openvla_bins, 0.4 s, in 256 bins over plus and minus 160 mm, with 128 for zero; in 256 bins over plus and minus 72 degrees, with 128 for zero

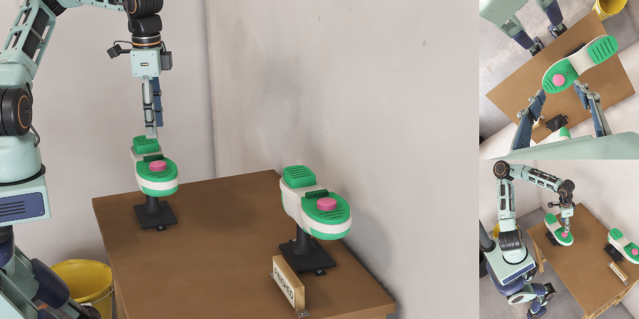R -193 -81 1812, 5 93 37, 6 -37 93, 70. Camera 876, -5 -93 -37

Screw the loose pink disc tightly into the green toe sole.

done
